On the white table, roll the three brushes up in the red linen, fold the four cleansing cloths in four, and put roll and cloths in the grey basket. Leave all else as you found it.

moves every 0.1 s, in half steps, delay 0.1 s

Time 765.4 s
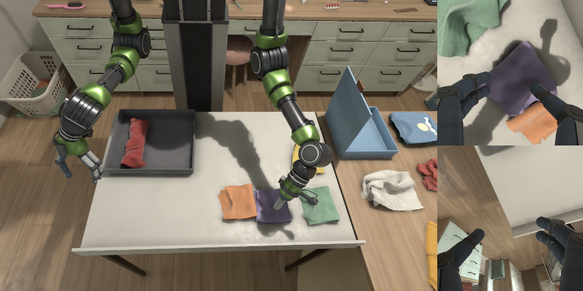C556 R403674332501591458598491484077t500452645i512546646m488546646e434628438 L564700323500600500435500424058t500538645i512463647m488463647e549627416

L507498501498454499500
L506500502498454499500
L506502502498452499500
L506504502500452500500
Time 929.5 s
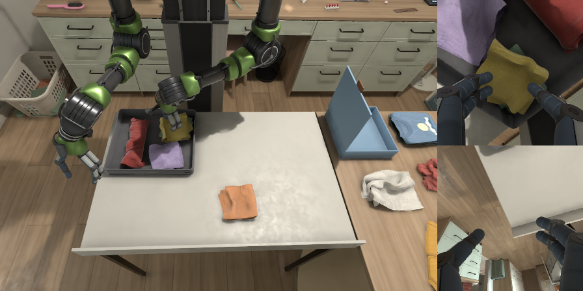C556 R403674332501591458598491484077t500452645i512546646m488546646e434628438 L461694404500600499443501582052t500535645i512466647m488467647e545628434

L503514512500548500500
L501516511500548500500
L501520511500548500500
L501526508501548498500
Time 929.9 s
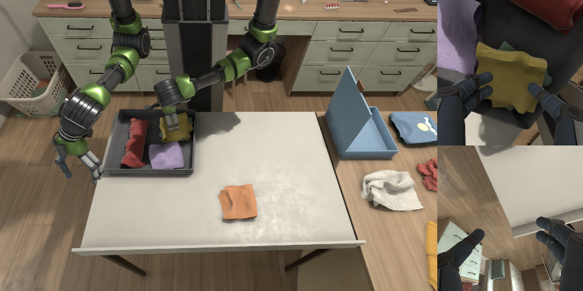C556 R403674332501591458598491484077t500452645i512546646m488546646e434628438 L461697406500600499468501595052t500535645i512466647m488467647e541628433

L499532507501544498500
L501538506501536498500
L501536506500526500500
L502528504500518500500
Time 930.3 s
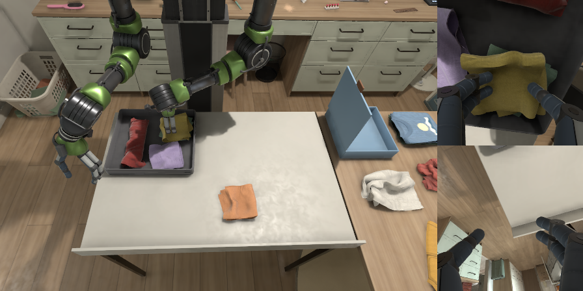C556 R403674332501591458598491484077t500452645i512546646m488546646e434628438 L461703407501600500493500600052t500535645i512466647m488467647e536628430

L502516504
hold
hold
hold
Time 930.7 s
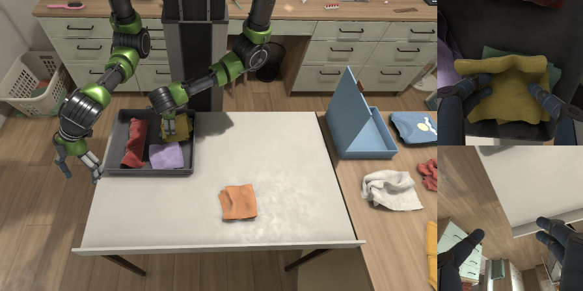C556 R403674332501591458598491484077t500452645i512546646m488546646e434628438 L461705407500600500497500600052t500535645i512466647m488466647e535628429

hold
L502504501
L502506501m500499500
L502508501
L502508501
hold
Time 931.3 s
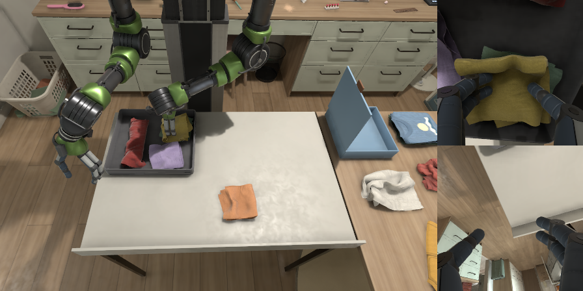C556 R403674332502591458598491484077t500452645i512546646m488546646e434628438 L461706407500600500497500600052t500535645i512466647m488466647e535628429

L502502504
L502500504502502501500
hold
hold
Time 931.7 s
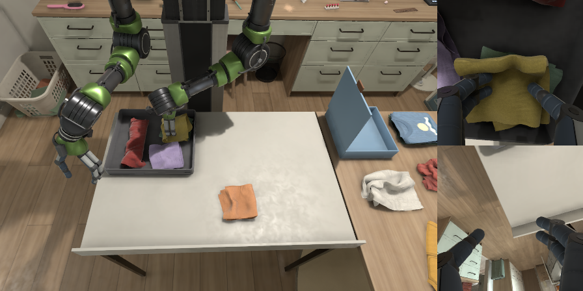C556 R403674332502591458598491484077t500452645i512546646m488546646e434628438 L461706407500600500498500600052t500535645i512466647m488466647e535628429

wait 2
L499502502i500501500
L494500501
L489500501
L486500502
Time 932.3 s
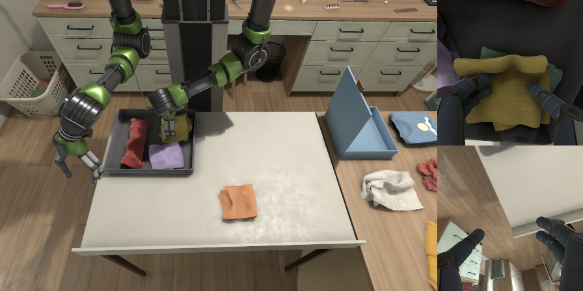C556 R403674332501591458598491484077t500452645i512546646m488546646e434628438 L460706407500600500498500600052t500535645i512466647m488466647e534628429

L483502502
L482502501m500501500
L480500502
L479500501
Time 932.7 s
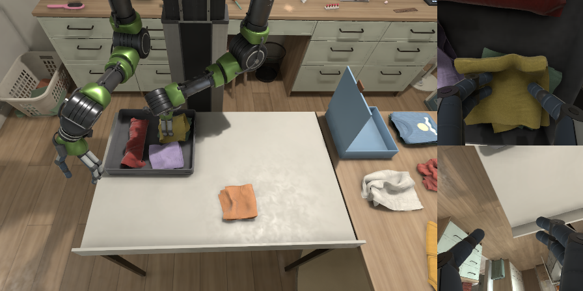C556 R403674332501591458598491484077t500452645i512546646m488546646e434628438 L458706407500600500498500600052t500535645i512466647m488466647e532628428

L483500502
L483502502
L486502502
hold
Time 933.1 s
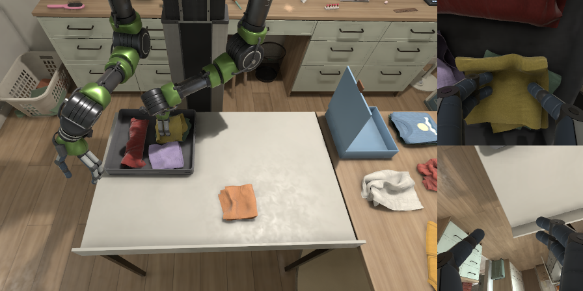C556 R403674332501591458598491484077t500452645i512546646m488546646e434628438 L455706407500600500498500600052t500535645i512466647m488466646e530627427

L496500502
L499500502
hold
Li500499500
hold
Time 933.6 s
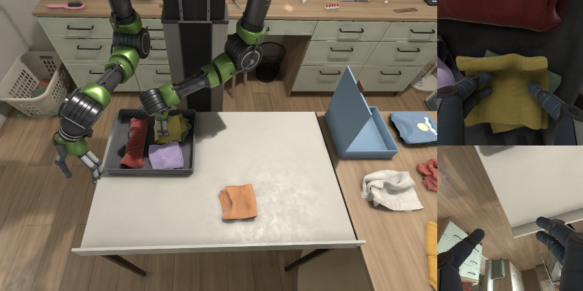C556 R403674332502591458598491484077t500452645i512546646m488546646e434628438 L454706407500600500498500600052t500535645i512466647m488466646e528627426

hold
hold
Lm500499500
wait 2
L502498501
L502492501
L502486501499498502500
L500478503
L503470502
L507464501m500501500
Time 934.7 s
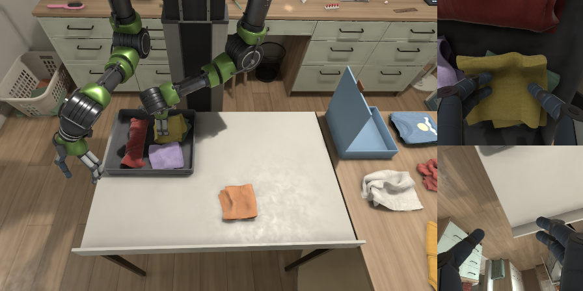C556 R403674332502591458598491484077t500452645i512546646m488546646e434628438 L454704407499600500497500600052t500535645i512466647m488466646e530627427

L515466497
L521470493
L527474491
L532478489
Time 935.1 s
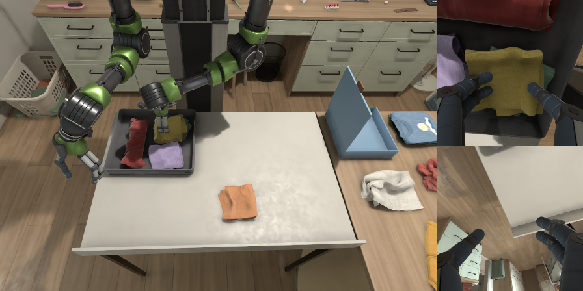C556 R403674332502591458598491484077t500452645i512546646m488546646e434628438 L455699406499600500497500600052t500535645i512466647m488466646e532628428

L534480489
L534486489
L536488490
L533492491
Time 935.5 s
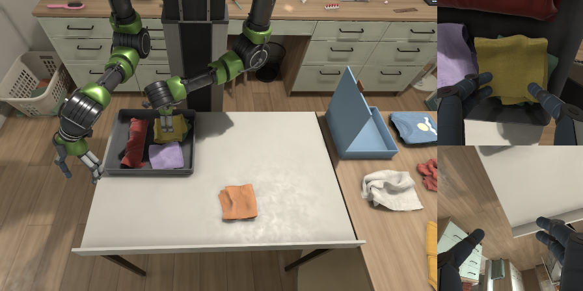C556 R403674332502591458598491484077t500452645i512546646m488546646e434628438 L461696404499600500497500600052t500535645i512466647m488466646e536628430

L532494492
L526496493
L519498495
hold
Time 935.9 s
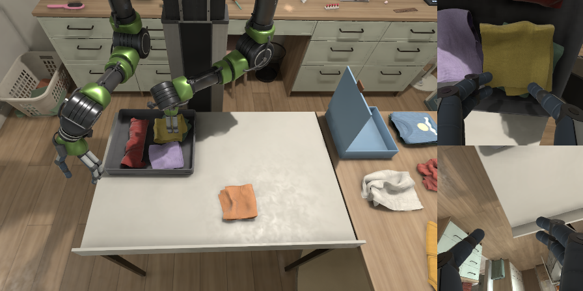C556 R403674332502591458598491484077t500452645i512546646m488546646e434628438 L466695402499600500497500600052t500535645i512466647m488466646e539628431

L506500499
hold
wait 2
L506502502498502499500t500496500i500504500m500504500
L510506500496504499500t500497500i500502500m500502500
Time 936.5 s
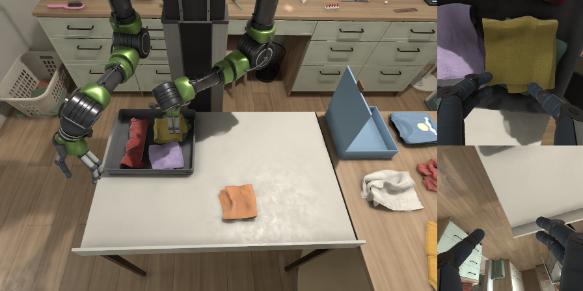C556 R403674332502591458598491484077t500452645i512546646m488546646e434628438 L467695402499600500497500600052t500535645i512466647m488466646e539628431

L517512498494506498500t500492498i500506499m500506499
L519516495493508499500t500498500i500501500m500501500
L522520495493508499500t500493499i500506499m500505499
L522522495493508499500t500501501i500501501m500501501
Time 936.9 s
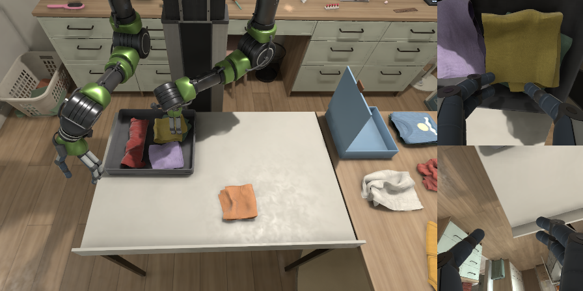C556 R403674332502591458598491484077t500452645i512546646m488546646e434628438 L469697401500600497500503600042t500529645i512470646m488470646e540628432

L521524496492508501500t500497500i500503500m500503500
L518524497490508500500t500503501i500499501m500499501
L517524498i500499500m500499500
L514524498493506499500
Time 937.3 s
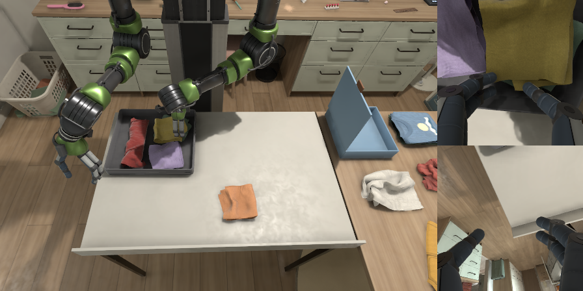C556 R403674332501591458598491484077t500452645i512546646m488546646e434628438 L472700400500600493504507600038t500528645i512472647m488472646e542628433

L511520499t500501500
L508514499496504502500
L506506499497502500500
hold
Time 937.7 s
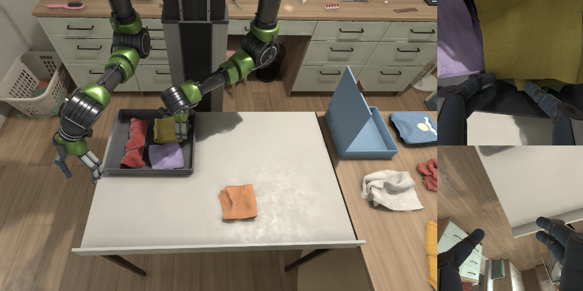C556 R403674332501591458598491484077t500452645i512546646m488546646e434628438 L474704399500600490507510599042t500530646i512471647m488471646e543628434

L500500503
L500500503
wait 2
L502502501
L502508501
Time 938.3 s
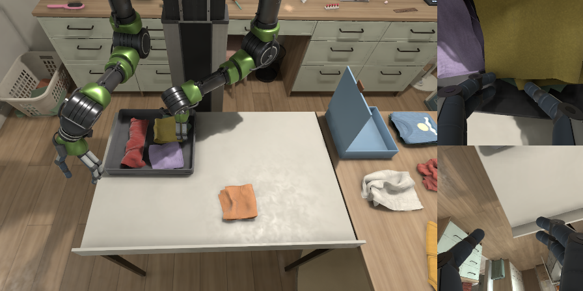C556 R403674332501591458598491484077t500452645i512546646m488546646e434628438 L474705399500599489507511599042t500530646i512471647m488471646e544628434

L500514500
L499516502
L499518502
L499516502
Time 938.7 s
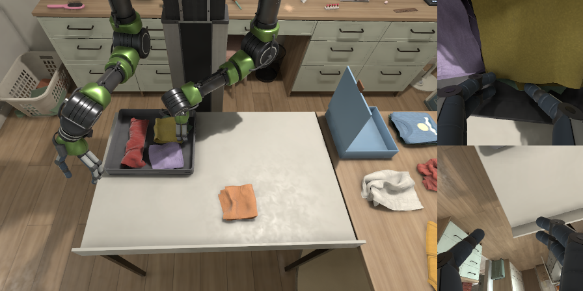C556 R403674332501591458598491484077t500452645i512546646m488546646e434628438 L474707399500599489507511599042t500530646i512471647m488471646e543628433

L502514501
L502512501
L502508501499500502500
L502504501
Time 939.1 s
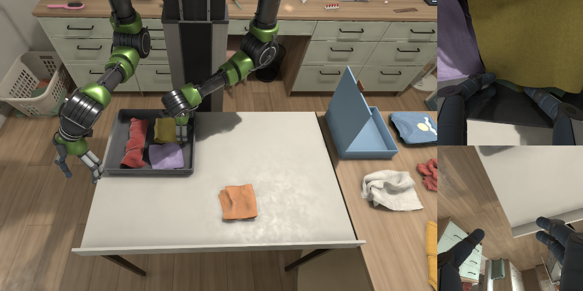C556 R403674333501591458598491484077t500452645i512546646m488546646e434628438 L474708399499600490508510599041t500529645i512470647m488471646e542628433

Lt500502501i500501500
hold
hold
L502504501t500497501i500504500m500504500
L501504498t500489501i500512500m500512500
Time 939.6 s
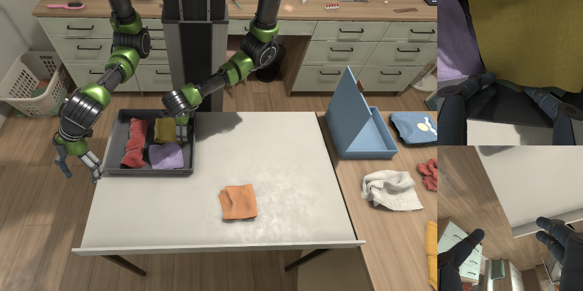C556 R403674332501591458598491484077t500452645i512546646m488546646e434628438 L474708399499599490508510599041t500529645i512471647m488471646e543628433

L501502496i500512500
L501502493t500489500i500512500m500511500
L500502490t500494498i500505499m500505499
L500502490t500488495i500510497m500509497
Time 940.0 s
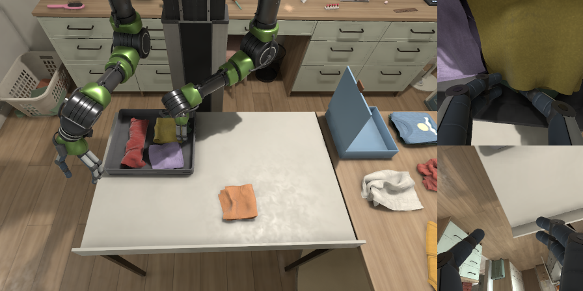C556 R403674332501591458598491484077t500452645i512546646m488546646e434628438 L474708399499599490508510599019t500519646i512482647m488483647e542628433

L500502490t500485494i500512496m500511496
L500502490
L500502490
Lt500498500i500504499m500502500
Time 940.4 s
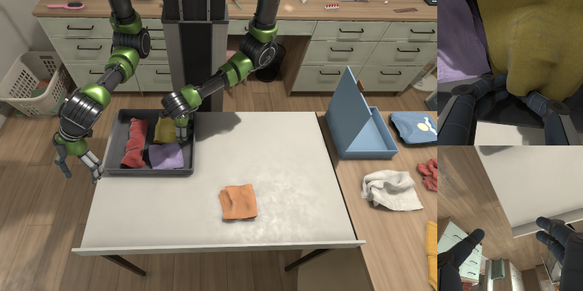C556 R403674332501591458598491484077t500452645i512546646m488546646e434628438 L474708397499599489507511599000t500506641i512490644m488493643e541628432

L501500496t500501501i500502500m500499501
L501502498t500503502i500500501m500497502
L501502498t500504502i500499501
Lt500504502i500498501m500497502
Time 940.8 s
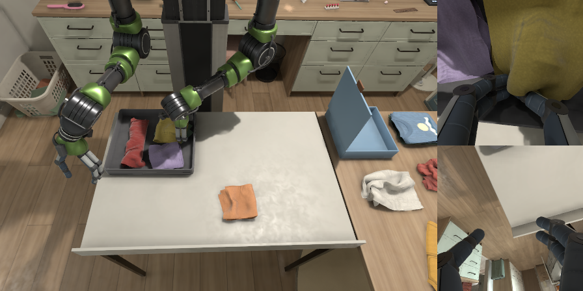C556 R403674332501591458598491484077t500452645i512546646m488546646e434628438 L474708396499599489508511599000t500507642i512491645m488493644e541628432

Lt500504502m500497501
Li500497501
Lm500498501
Lt500502501
hold
L502498501t500502501i500497501m500499500
L502496501t500503501m500498500
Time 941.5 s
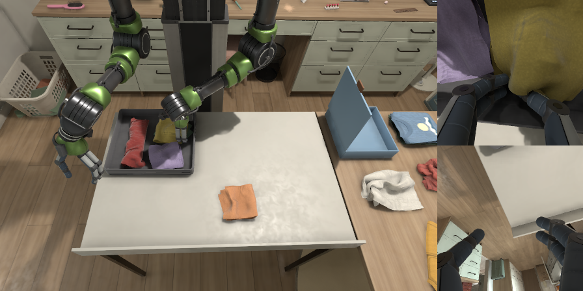C556 R403674332501591458598491484077t500452645i512546646m488546646e434628438 L474708395499599489508511599006t500511644i512490645m488488646e541628432

L503492502t500506501i500494501m500496500
L506484502501500498500t500507501i500493501m500494500
L509474502t500506501i500494501
L509468502500496500500m500496500
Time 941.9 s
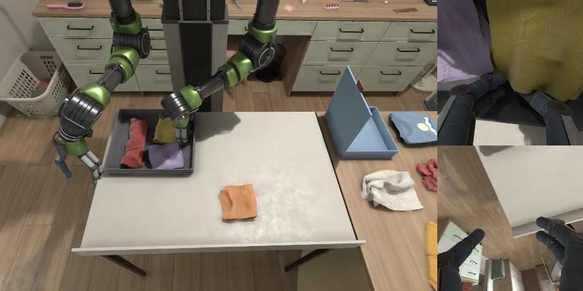C556 R403674332502591458598491484077t500452645i512546646m488546646e434628438 L474707395499599489508511599015t500516645i512485646m488485646e541628432

L512466502499490502500
L510468500497484500500t500501500
L508468499497478500500
L504470498497472500500
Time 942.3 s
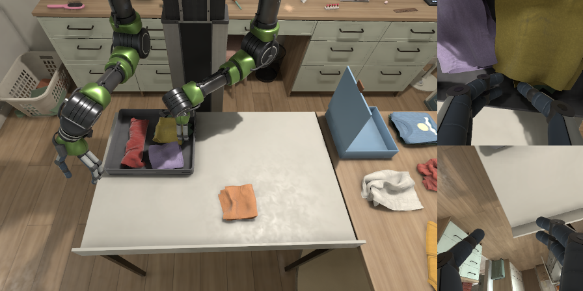C556 R403674332502591458598491484077t500452645i512546646m488546646e434628438 L476701395500599489502511599021t500520646i512482646m488481646e544628434

L504472498497468500500
L504474495497466500500
L504476495497466500500
L502480494497466500500
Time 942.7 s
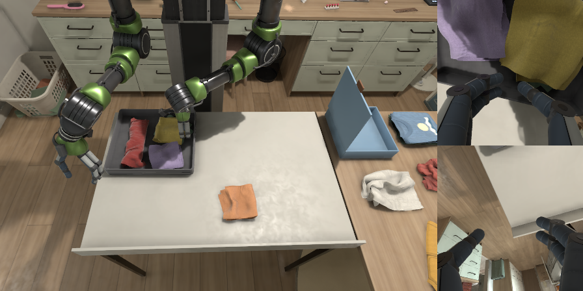C556 R403674332502591458598491484077t500452645i512546646m488546646e434628438 L476697395502599488487512598022t500520646i512482646m488481646e546628436

L502482494498466499500
L501484493498466499500
L502486491498466499500
L502490491500468500500
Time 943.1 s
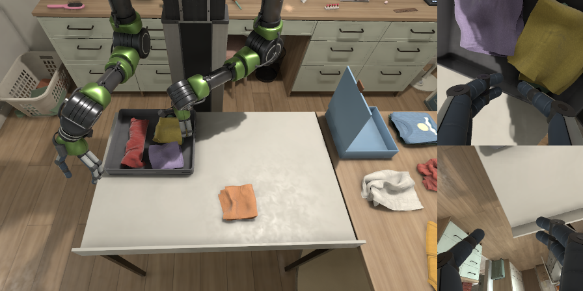C556 R403674332501591458598491484077t500452645i512546646m488546646e434628438 L476694393504599487468513594022t500520646i512482646m488481646e547628437

L501494493500470500500
L501496493500476500500
L501498496500482500500
L500498497500488500500
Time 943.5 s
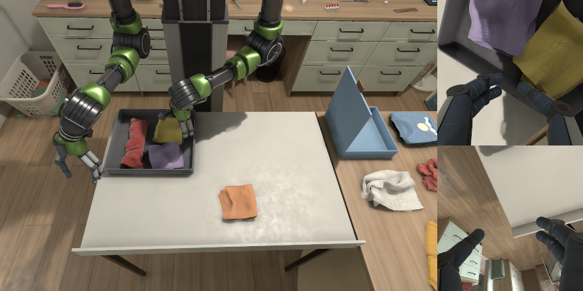C556 R403674332501591458598491484077t500452645i512546646m488546646e434628438 L477693392507599488453513587022t500520646i512482646m488481646e548628437

hold
hold
hold
L511498493499494502500t500502500i500497500m500498500
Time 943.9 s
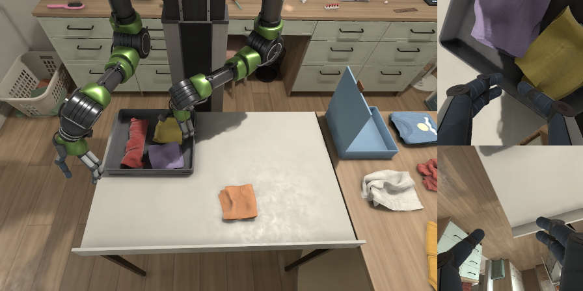C556 R403674332501591458598491484077t500452645i512546646m488546646e434628438 L476693391508599489448513584022t500520646i512482646m488481646e548628437

L522494482499484502500t500504500i500495500m500496500
L536492467500474500500i500496500
L544490458502466501500
L551490451502462501500
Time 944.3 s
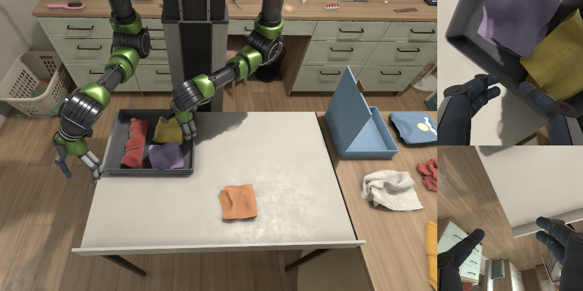C556 R403674332502591458598491484077t500452645i512546646m488546646e434628438 L480692388508599490441513579029t500524646i512478646m488478646e548628439

L555490447500458503500
L558492444500458503500
L560494440500458503500
L564494439500460503500
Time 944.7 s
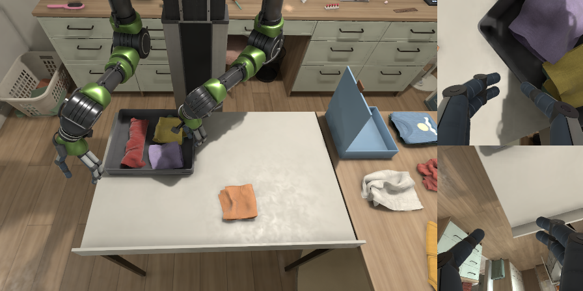C556 R403674332502591458598491484077t500452645i512546646m488546646e434628438 L489690379508599493424511564030t500524646i512477646m488477646e548628441

L567494435500460503500
L570496431500460503500
L572498429500460503500
L573500428502462504500
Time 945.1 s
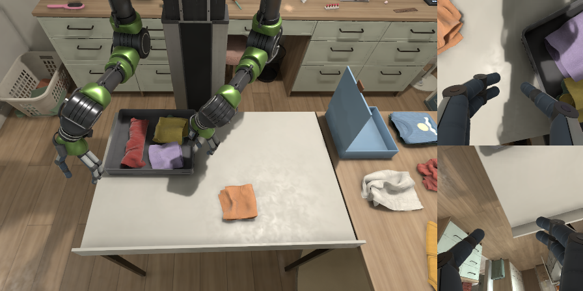C556 R403674332501591458598491484077t500452645i512546646m488546646e434628438 L499690368507600496411509545030t500524646i512477646m488477646e546628441

L574502429501464506500
L574504429501464506500
L576506430501466506500
L576508430501468506500
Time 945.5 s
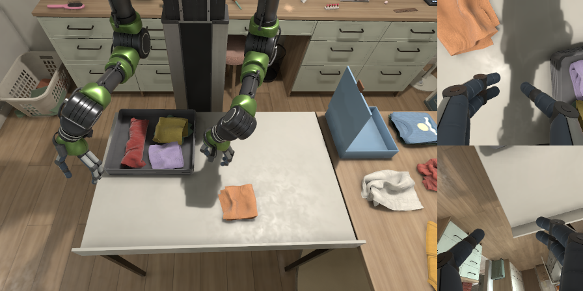C556 R403674332501591458598491484077t500452645i512546646m488546646e434628438 L511690356505600498403505525030t500524646i512477646m488477646e543628436

L574510429501470506500
L572514429501472506500
L570516428501474506500
L568520427499480504500
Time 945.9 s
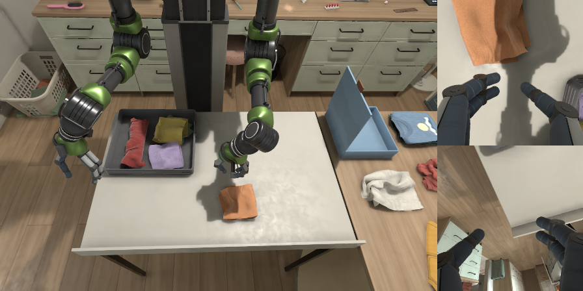C556 R403674332501591458598491484077t500452645i512546646m488546646e434628438 L523692344501600500400501509030t500524646i512477646m488477646e543628427

L563526427499484502500
L555534431499488502500
L544540441498490499500
L533536455
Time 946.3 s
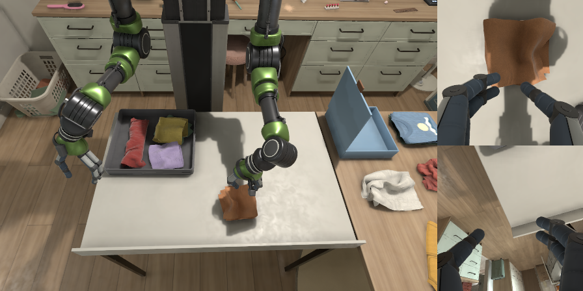C556 R403674332501591458598491484077t500452645i512546646m488546646e434628438 L532696333499600500400499500030t500524646i512477647m488477646e544627419

L523528467
L514516483
L506508492
L500502500500500500500
